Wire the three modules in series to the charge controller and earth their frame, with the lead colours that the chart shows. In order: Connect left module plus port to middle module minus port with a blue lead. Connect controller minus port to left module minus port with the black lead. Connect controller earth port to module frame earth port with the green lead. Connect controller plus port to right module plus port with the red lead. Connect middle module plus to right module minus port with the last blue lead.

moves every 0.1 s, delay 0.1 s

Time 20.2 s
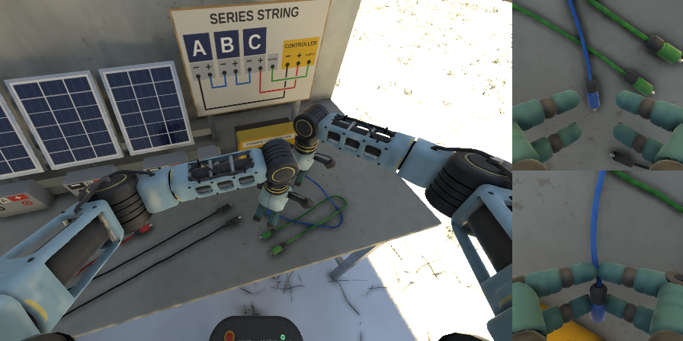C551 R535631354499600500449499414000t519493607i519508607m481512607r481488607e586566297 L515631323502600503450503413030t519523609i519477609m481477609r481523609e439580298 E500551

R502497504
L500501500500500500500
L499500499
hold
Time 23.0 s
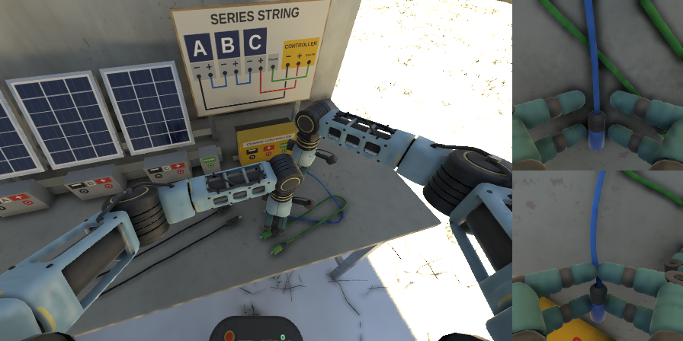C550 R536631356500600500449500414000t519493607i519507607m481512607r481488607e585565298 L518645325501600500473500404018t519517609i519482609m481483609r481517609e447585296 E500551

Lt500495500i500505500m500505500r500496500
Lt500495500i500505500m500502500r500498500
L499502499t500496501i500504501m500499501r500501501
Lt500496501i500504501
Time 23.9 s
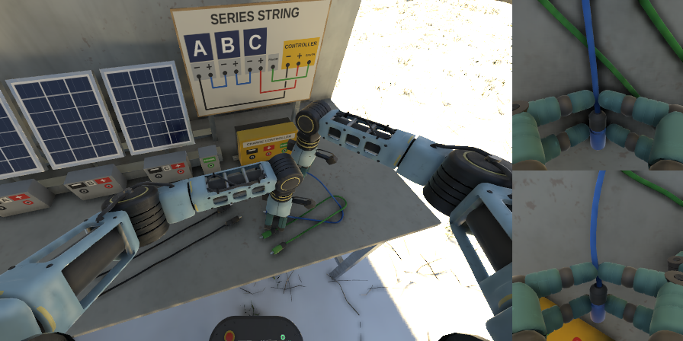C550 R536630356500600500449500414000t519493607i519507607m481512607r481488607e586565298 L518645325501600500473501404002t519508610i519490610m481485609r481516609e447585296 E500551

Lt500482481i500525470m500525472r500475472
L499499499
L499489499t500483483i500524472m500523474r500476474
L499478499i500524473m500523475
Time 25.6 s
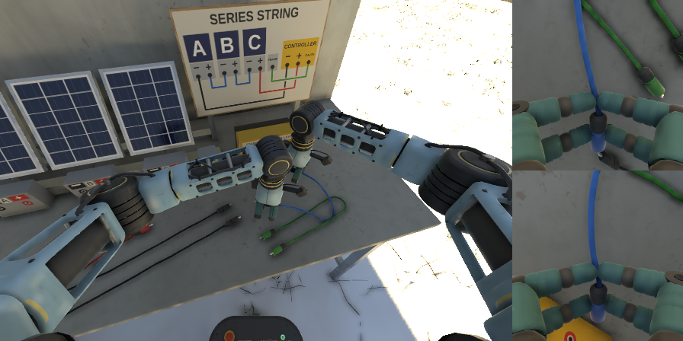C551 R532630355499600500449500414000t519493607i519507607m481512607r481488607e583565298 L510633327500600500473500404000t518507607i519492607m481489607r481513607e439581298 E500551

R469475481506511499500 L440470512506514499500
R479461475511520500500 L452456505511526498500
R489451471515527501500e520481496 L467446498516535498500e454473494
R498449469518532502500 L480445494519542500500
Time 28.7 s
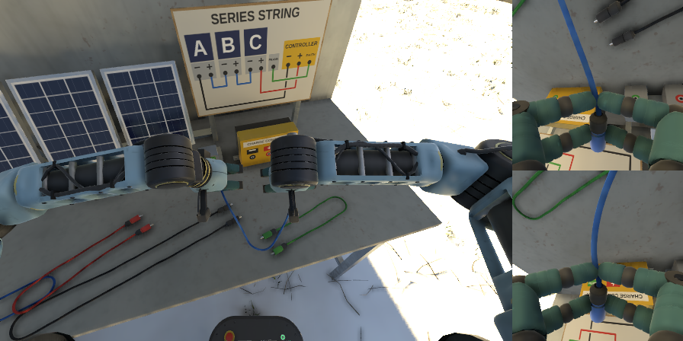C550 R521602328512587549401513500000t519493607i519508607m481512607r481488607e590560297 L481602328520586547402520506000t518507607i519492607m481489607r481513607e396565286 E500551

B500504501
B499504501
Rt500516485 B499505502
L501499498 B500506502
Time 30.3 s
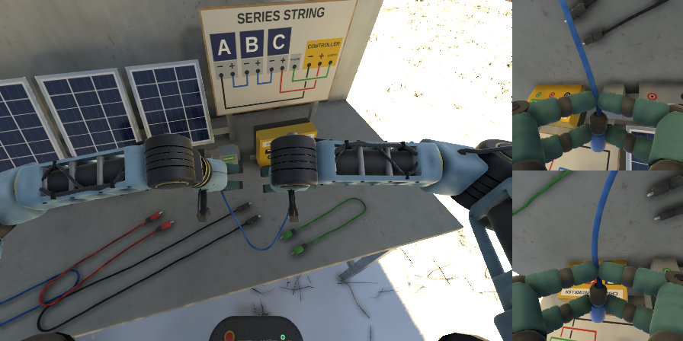C551 R521602328512587548401513500000t519493606i519508607m481512607r481488607e591560297 L481602328520586547402520506000t518507607i519492607m481489607r481513607e396565286 E500551

B500511503
B500511504
B499511504
B499511504
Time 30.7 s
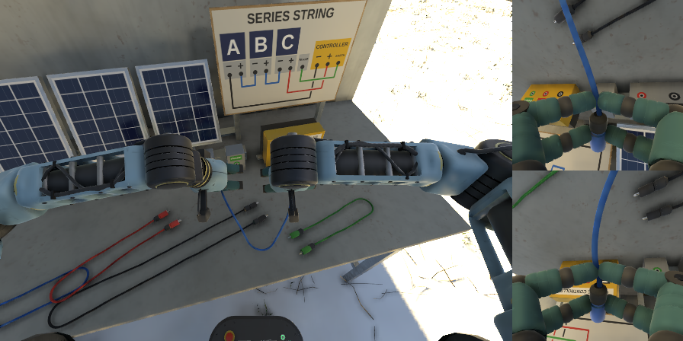C550 R521602328512587549401513500000t519493606i519508607m481512607r481488607e590560297 L481602328520586547402520506000t518507607i519492607m481489607r481513607e395565286 E500551

B499511503
B499511503
B499511503
B500510504
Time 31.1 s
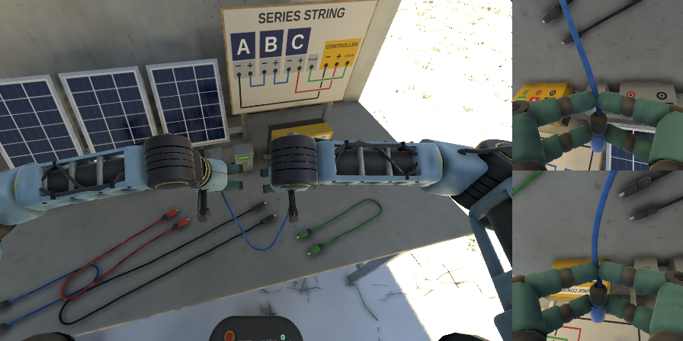C550 R521602328512587549401513500000t519493606i519508607m481512607r481488607e591560297 L481602328520586547402520506000t518507607i519492607m481489607r481513607e396565286 E500551

B500510504
B500511503
B499511503
B499510503
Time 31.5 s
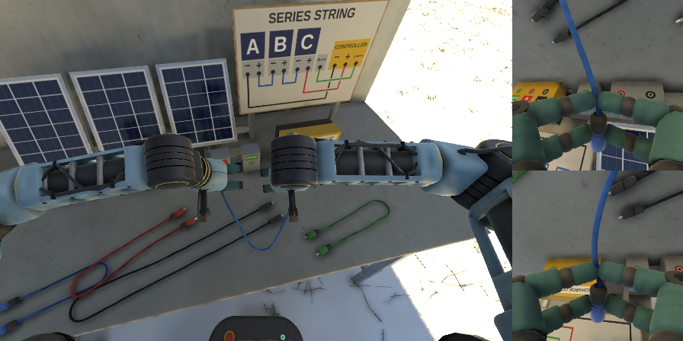C551 R521602328512587549401513500000t519493606i519508607m481512607r481488607e590560297 L481602328520586547402520506000t518507607i519492607m481489607r481513607e395565286 E500551

B499510503
B500510503
B500509503
B499509503
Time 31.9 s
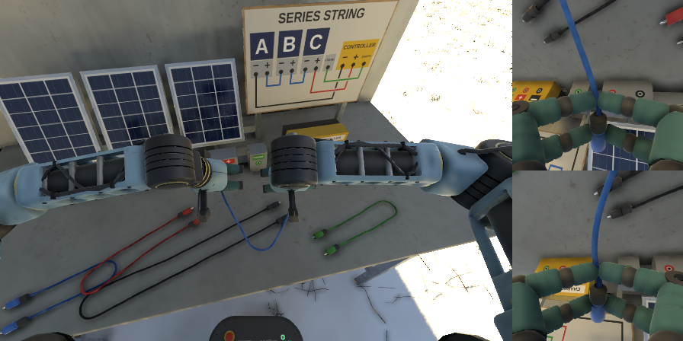C550 R521602328512587549401513500000t519493606i519508607m481512607r481488607e591560297 L481602328520586547402520506000t518507607i519492607m481489607r481513607e396565286 E500551

B499509503
Rt500515486 B500508503
B500507503
B499507502
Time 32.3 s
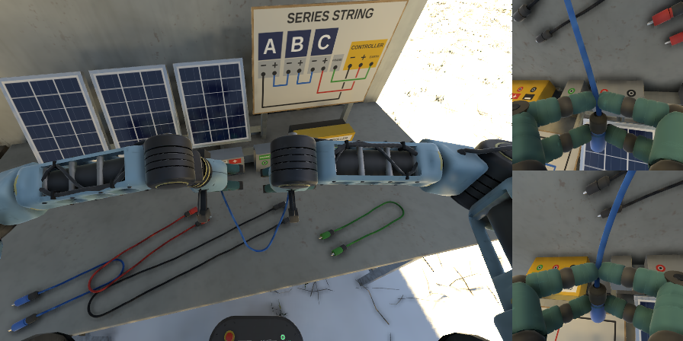C550 R521602328512587549401513500000t519494606i519507607m481512607r481488607e590560297 L481602328520586547402520506000t518507607i519492607m481489607r481513607e396565286 E500551

B499507502
B500507502
B500506502
B500505502
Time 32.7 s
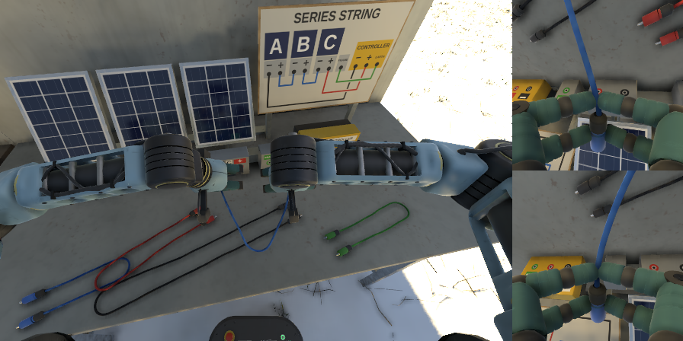C550 R521602328512587549401513500000t519494606i519507607m481512607r481488607e591560297 L481602328520586547402520506000t518507607i519492607m481489607r481513607e396565286 E500551

B500504502
B500504501
B499504501
hold
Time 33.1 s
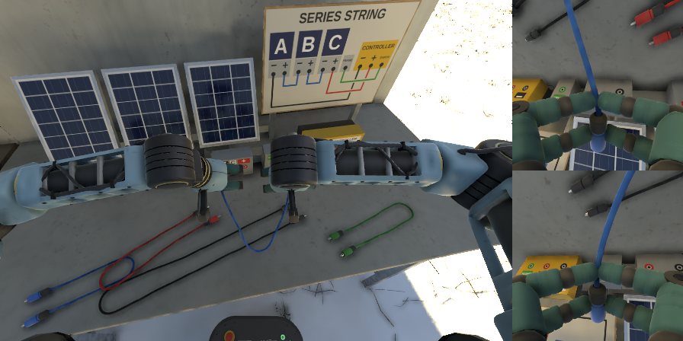C550 R521602328512587549401513500000t519494606i519507607m481512607r481488607e591560297 L481602328520586547402520506000t518507607i519492607m481489607r481513607e396565286 E500551

B500502501
hold
Ri500478474 B500501500
hold
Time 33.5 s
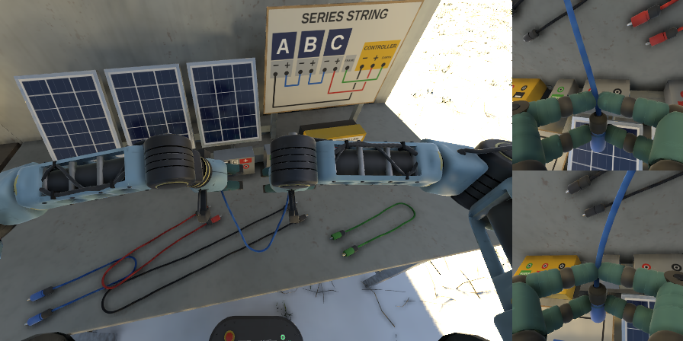C550 R521602328512587549401513500000t519494606i519507607m481512607r481488607e591560297 L481602328520586547402520506000t518507607i519492607m481489607r481513607e396565286 E500551

B500501500
hold
B500502501
B500503501
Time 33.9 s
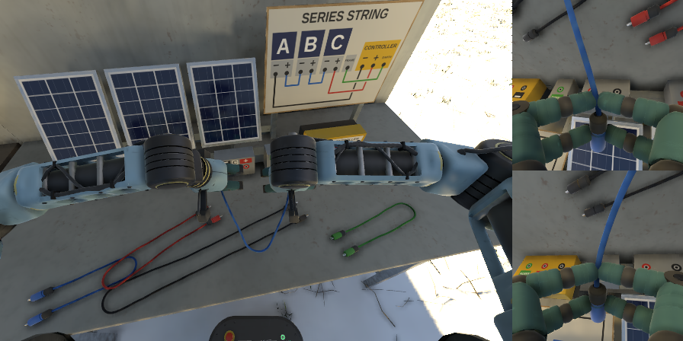C550 R521602328512587549401513500000t519494606i519507607m481512607r481488607e591560297 L481602328520586547402520506000t518507607i519492607m481489607r481513607e396565286 E500551

B500503501
B500503501
B500504501
Ri500478475r500524474 B499505501
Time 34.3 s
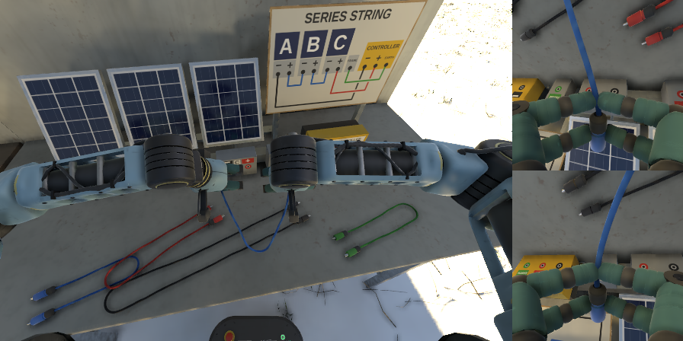C550 R521602328512587549401513500000t519495606i519507607m481512607r481488607e591560297 L481602328520586547402520506000t518507607i519492607m481489607r481513607e396565286 E500551

B499506502
B500506502
Rt500514487i500479476 B500507502
B500507502
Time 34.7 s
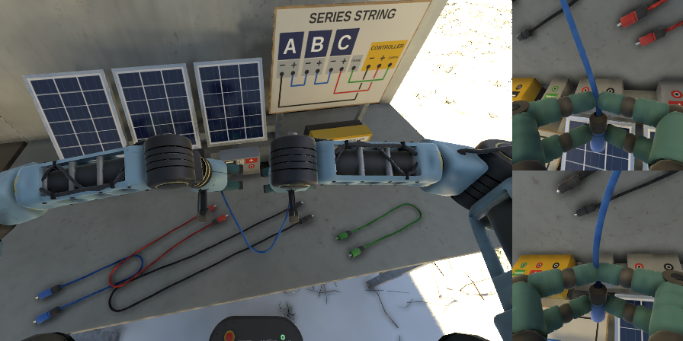C550 R521602328512587549401513500000t519496605i519505606m481512607r481488607e591560297 L481602328520586547402520506000t518507607i519492607m481489607r481513607e396565286 E500551

B499508503
B499508503
B500509503
B500509503
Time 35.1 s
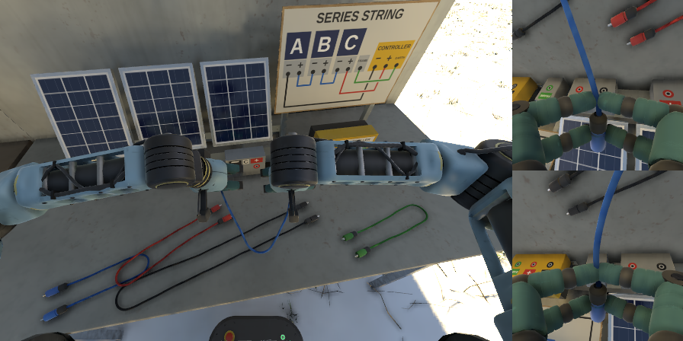C551 R521602328512587549401513500000t519496605i519505606m481512607r481488607e591560297 L481602328520586547402520506000t518507607i519492607m481489607r481513607e396565286 E500551

B499509503
B499509503
B500510503
B500510503
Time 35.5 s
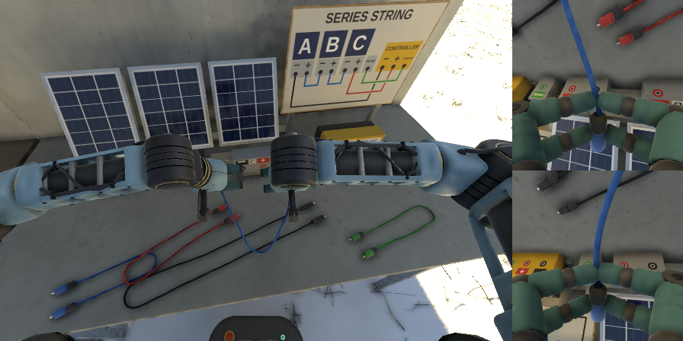C551 R521602328512587549401513500000t519496605i519505606m481512607r481488607e591560297 L481602328520586547402520506000t518507607i519492607m481489607r481513607e396565286 E500551

B499510503
B499511503
B499511504
B500511504
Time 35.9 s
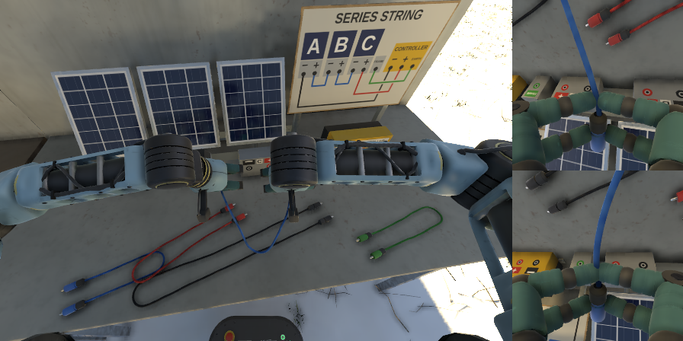C551 R521602328512587549401513500000t519496605i519505606m481512607r481488607e591560297 L481602328520586547402520506000t518507607i519492607m481489607r481513607e396565286 E500551

B500511504
B499511503
B499511503
B499511503
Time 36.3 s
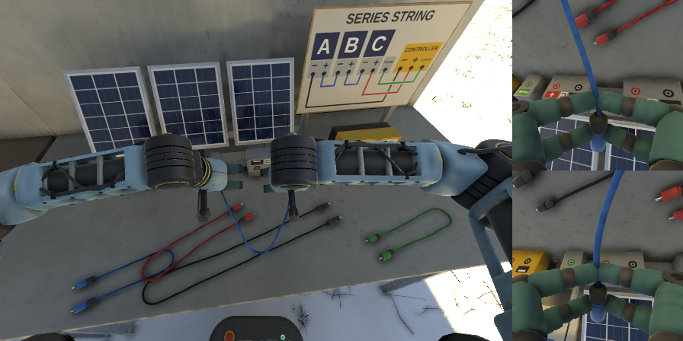C551 R521602328512587548401513500000t519496605i519505606m481512607r481488607e591560297 L481602328520586547402520506000t518507607i519492607m481489607r481513607e396565286 E500551

B499511504
B499510504
B500510503
B500510503
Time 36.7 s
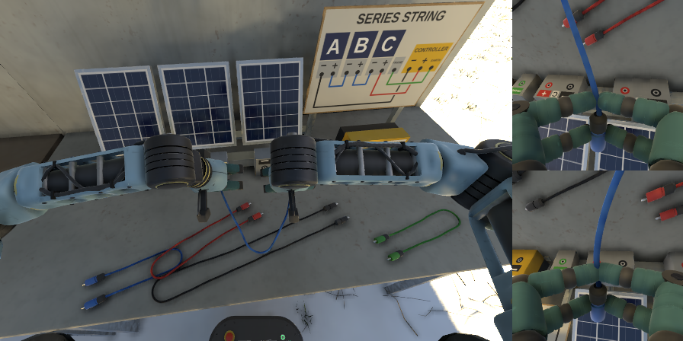C550 R521602328512587549401513500000t519496605i519505606m481512607r481488607e591560297 L481602328520586547402520506000t518507607i519492607m481489607r481513607e396565286 E500551

B500510503
B499510503
B499510503
B499509503
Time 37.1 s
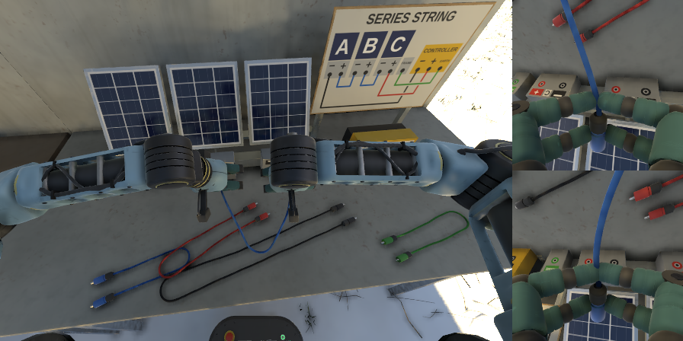C551 R521602328512587549401513500000t519496605i519505606m481512607r481488607e591560297 L481602328520586547402520506000t518507607i519492607m481489607r481513607e396565286 E500551

B500508503
B500508503
B500508502
B499507502
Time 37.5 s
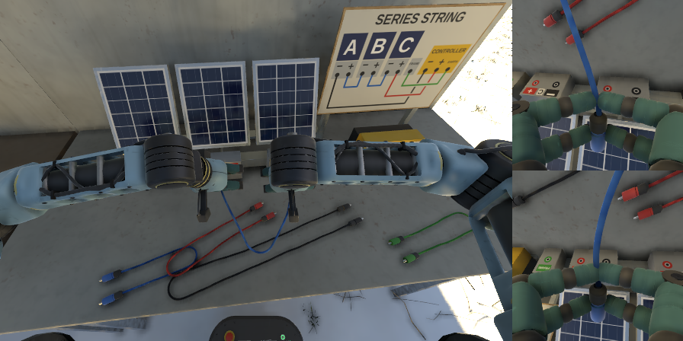C550 R521602328512587549401513500000t519496605i519505606m481512607r481488607e591560297 L481602328520586547402520506000t518507607i519492607m481489607r481513607e396565286 E500551

B499507502
B500506502
B500506502
B500505502
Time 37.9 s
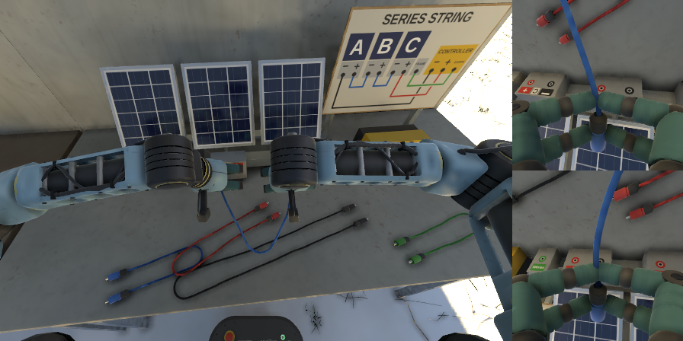C550 R521602328512587549401513500000t519496605i519505606m481512607r481488607e591560297 L481602328520586547402520506000t518507607i519492607m481489607r481513607e396565286 E500551

B500504501
B500504501
B499503501
B499503501
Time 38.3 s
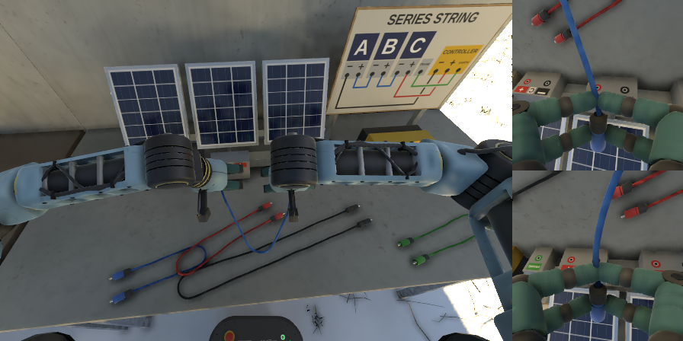C551 R521602328512587549401513500000t519496605i519505606m481512607r481488607e591560297 L481602328520586547402520506000t518507607i519492607m481489607r481513607e396565286 E500551

hold
hold
hold
B500501500
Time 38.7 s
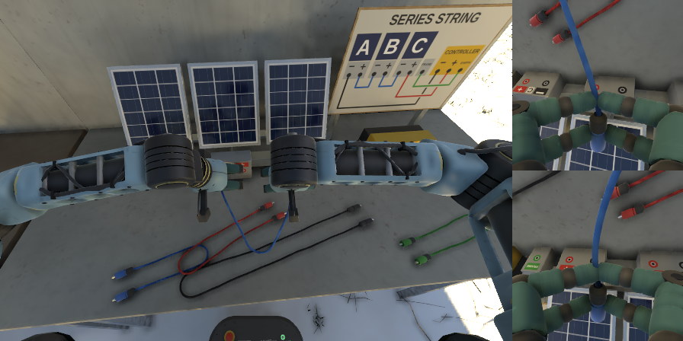C550 R521602328512587549401513500000t519496605i519505606m481512607r481488607e591560297 L481602328520586547402520506000t518507607i519492607m481489607r481513607e396565286 E500551

hold
B500502501
B500503501
B500503501
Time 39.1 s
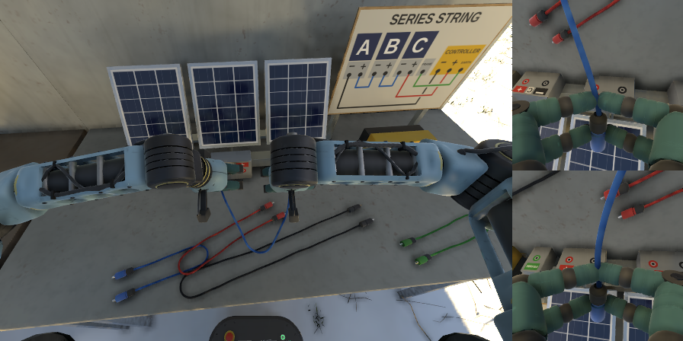C550 R521602328512587549401513500000t519496605i519505606m481512607r481488607e591560297 L481602328520586547402520506000t518507607i519492607m481489607r481513607e396565286 E500551

B500504501
B500505502
B500505502
B500506502
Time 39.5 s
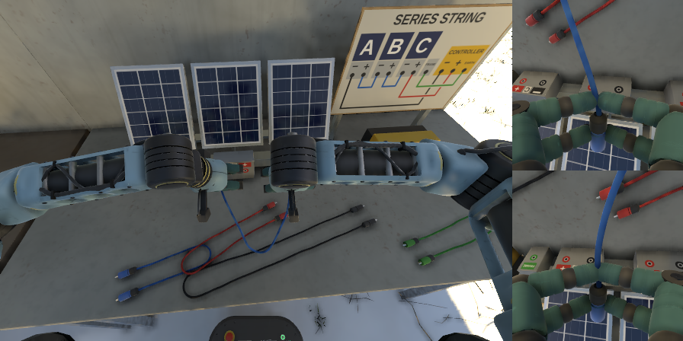C550 R521602328512587549401513500000t519496605i519505606m481512607r481488607e590560297 L481602328520586547402520506000t518507607i519492607m481489607r481513607e396565286 E500551

B499507502
B499507502
B500508503
B500509503
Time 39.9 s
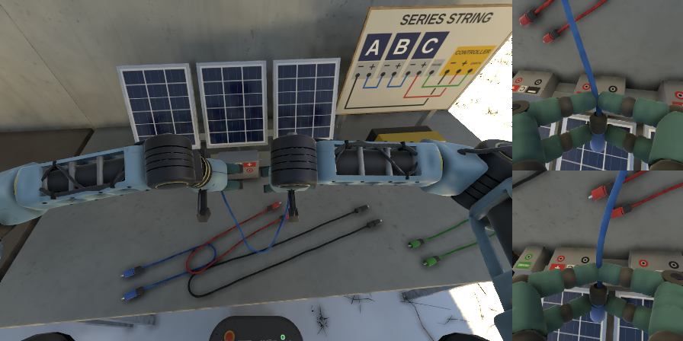C551 R521602328512587549401513500000t519496605i519505606m481512607r481488607e591560297 L481602328520586547402520506000t518507607i519492607m481489607r481513607e396565286 E500551

B499509503
B499509503
B500509503
B500510503
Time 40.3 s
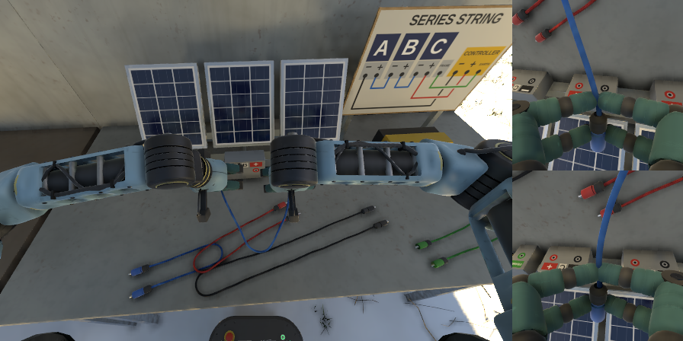C551 R521602328512587549401513500000t519496605i519505606m481512607r481488607e591560297 L481602328520586547402520506000t518507607i519492607m481489607r481513607e396565286 E500551

B499510503
B499511503
B499511504
B500511504
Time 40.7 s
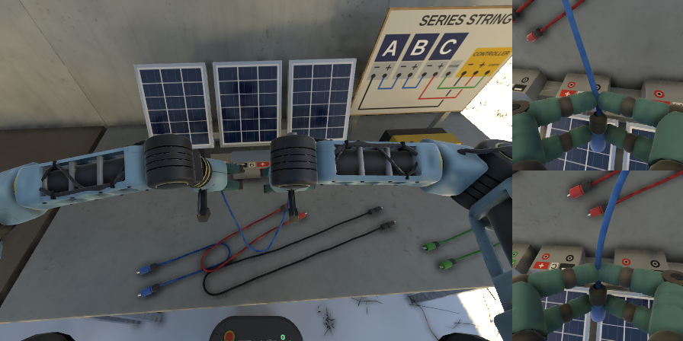C551 R521602328512587549401513500000t519496605i519505606m481512607r481488607e591560297 L481602328520586547402520506000t518507607i519492607m481489607r481513607e396565286 E500551

B500510503
B499511503
B499511504
B499511504
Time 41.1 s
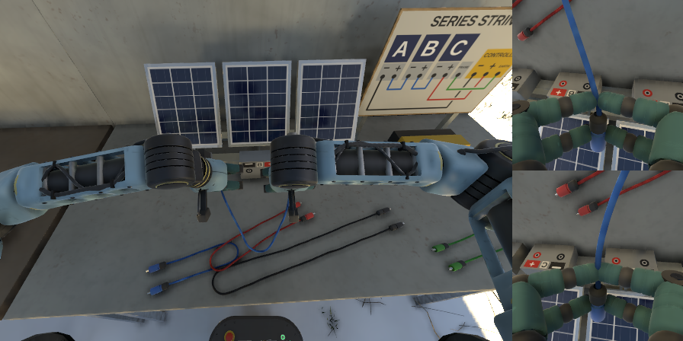C551 R521602328512587548401513500000t519496605i519505606m481512607r481488607e591560297 L481602328520586547402520506000t518507607i519492607m481489607r481513607e396565286 E500551

B500510503
B500510503
B499510503
B499510503
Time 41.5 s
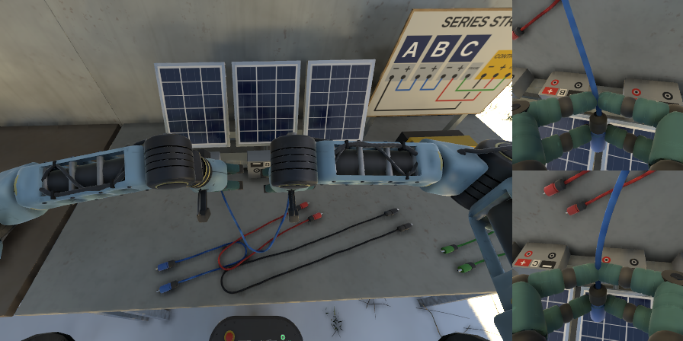C550 R521602328512587549401513500000t519496605i519505606m481512607r481488607e591560297 L481602328520586547402520506000t518507607i519492607m481489607r481513607e396565286 E500551

B499509503
B500509503
B500509503
B500508503
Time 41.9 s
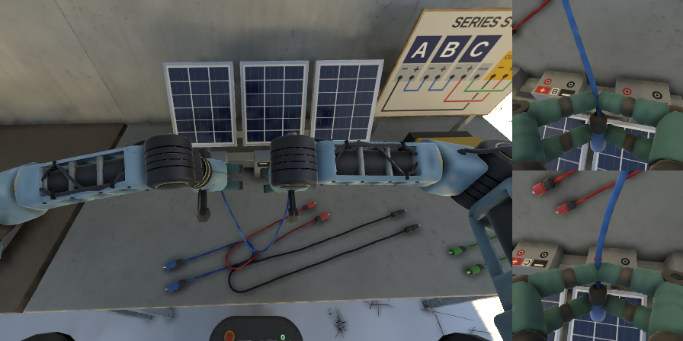C550 R521602328512587549401513500000t519496605i519505606m481512607r481488607e591560297 L481602328520586547402520506000t518507607i519492607m481489607r481513607e396565286 E500551

B499507502
B499507502
B500506502
B500505502
